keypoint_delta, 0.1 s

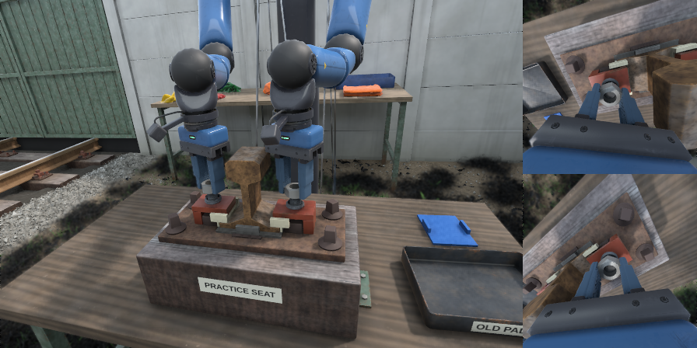R -124 255 549, 0 100 0, -77 0 63, 36. L 46 255 504, 0 100 0, -78 0 63, 36. Base. Camera 486, -3 40 92, 100 7 0

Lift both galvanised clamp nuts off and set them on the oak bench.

R500496500473501523528501477 L501497500527499479472499524 B500500500
